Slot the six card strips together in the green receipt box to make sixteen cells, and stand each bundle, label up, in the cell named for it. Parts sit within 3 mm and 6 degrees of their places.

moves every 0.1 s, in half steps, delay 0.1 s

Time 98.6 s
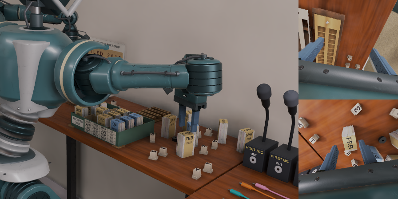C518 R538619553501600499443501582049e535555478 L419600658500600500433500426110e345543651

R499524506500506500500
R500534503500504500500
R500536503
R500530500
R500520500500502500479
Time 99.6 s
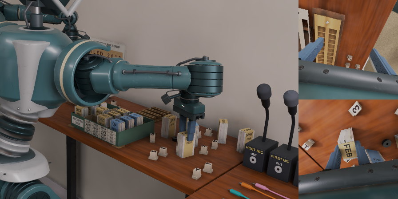C518 R537629554501600499445501584032e536557481 L419600658500600500433500426110e345543651

R500468500
R500448500
R500432500
R500416500500498500500e494478492
R495408504500500500500e495472496
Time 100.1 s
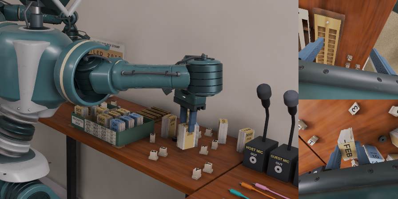C518 R537617554501600499446501584032e535554479 L419600658500600500433500426110e345543651

R480416520500512500500e500462520
R461432541500524500500
R437462569500538500500
R418490588500550500500
R411504595500556500500
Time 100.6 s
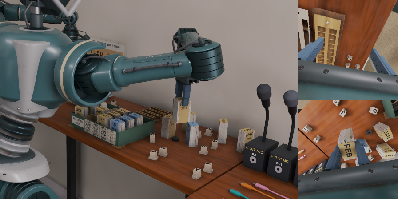C518 R530600562502600500460501591032e536545487 L419600658500600500433500426110e345543651

R410506596501556502500e495454618
R408506598501556502500e485456621
R408504598503556500500e472462625
R408504598503556500500e463470622
R410506596503556500500e453474619
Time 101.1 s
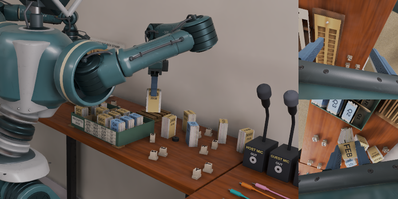C518 R506601588501600500508500600032e534534519 L419600658500600500433500426110e345543651

R411506598501558502500e442478617
R411504598501556502500e434486613
R418504588502550499500
R430504574502544499500
R450502554503532500500
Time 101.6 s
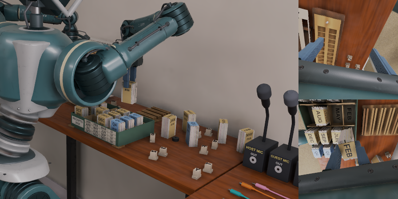C518 R482602614502600500558499582032e516529552 L419600658500600500433500426110e345543651

R470502534503520500500
R487502517
hold
hold
hold
